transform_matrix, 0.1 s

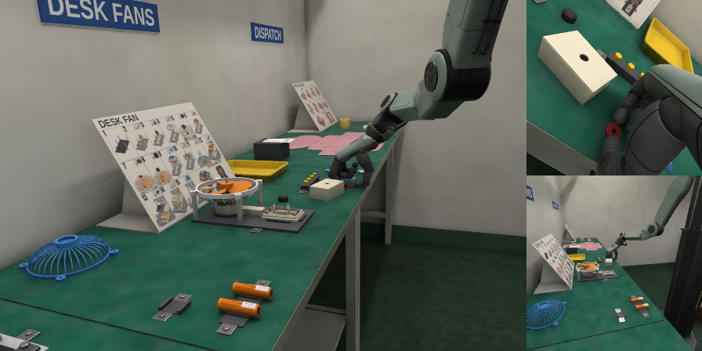R 403 -427 798, 0 0 -100, 100 1 0, 9, tips 22 35 129, 24 75 130, 8 52 90, -13 48 79. Base. Camera 180 750 1156, 38 -89 -25, -92 -38 -6
matrix: -0.006 1.000 0.002 0.403 1.000 0.006 0.002 -0.427 0.002 0.002 -1.000 0.798; gripper: 0.009; thumb: 0.022 0.035 0.129; index: 0.024 0.075 0.130; middle: 0.008 0.052 0.090; ring: -0.013 0.048 0.079
base: 0.000 0.000 0.000

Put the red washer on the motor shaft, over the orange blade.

matrix: -0.006 1.000 0.001 0.403 1.000 0.006 0.001 -0.427 0.001 0.001 -1.000 0.798; gripper: 0.005; thumb: 0.022 0.036 0.129; index: 0.024 0.071 0.130
